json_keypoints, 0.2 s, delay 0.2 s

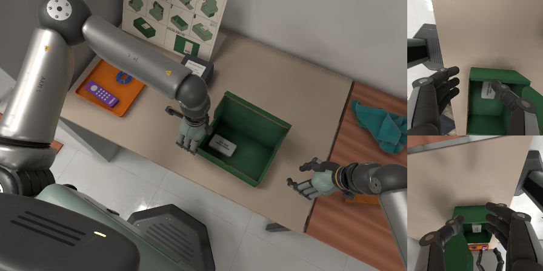R 507 -282 126, 0 41 -91, -100 -3 -1, 39, tips 0 -29 145, 23 27 146, 0 27 146, -23 27 147. L 446 63 119, -1 -1 -100, 100 1 -1, 59, tips 0 39 145, 23 -38 146, 0 -37 147, -23 -38 147. Base. Camera 186 -109 942, 32 17 -93, 53 -85 2
{"right": {"points": [507.1, -331.5, 234.9, 535.9, -281.0, 125.9, 477.1, -283.1, 125.3], "thumb": [0.0, -29.4, 144.8], "index": [23.0, 27.5, 146.5], "middle": [0.0, 27.2, 146.4], "ring": [-23.0, 27.2, 146.6]}, "left": {"points": [447.2, 63.6, 239.3, 486.0, 63.3, 119.0, 407.0, 62.6, 119.5], "thumb": [0.0, 39.3, 144.6], "index": [23.0, -37.7, 146.4], "middle": [0.0, -37.3, 146.5], "ring": [-23.0, -37.8, 146.7]}, "base": [0.0, 0.0, 0.000]}

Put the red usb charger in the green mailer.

{"right": {"points": [507.0, -330.9, 235.2, 535.8, -280.7, 126.0, 477.1, -282.7, 125.4], "thumb": [0.0, -28.9, 144.9], "index": [23.0, 27.7, 146.4], "middle": [0.0, 26.7, 146.6], "ring": [-23.0, 27.5, 146.7]}, "left": {"points": [461.1, 166.7, 239.5, 497.5, 169.6, 118.4, 418.7, 157.2, 120.8], "thumb": [0.0, 40.4, 144.7], "index": [23.0, -38.2, 146.5], "middle": [0.0, -37.7, 146.6], "ring": [-23.0, -38.1, 146.7]}, "base": [0.1, 0.1, 0.000]}
